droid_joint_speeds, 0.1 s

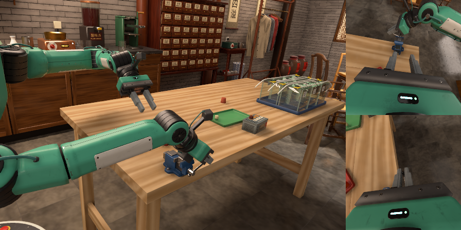R joints 73 -10 -61 43 -119 51 -6, 808 217 56, 44 59 -68, 78 -62 -3, 8. L joints 79 75 -72 125 76 -44 -160, 588 271 174, 67 -48 -57, -58 -82 0, 36. Torso joints 503. Camera 850 -445 448, -22 90 -37, 96 26 6

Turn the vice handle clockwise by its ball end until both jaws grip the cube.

[0.00, 0.00, 0.00, 0.00, 0.00, 0.00, 0.00, 1.00, 0.00, 0.00, 0.00, 0.00, 0.00, 0.00, 0.00, 0.67, 0.000]
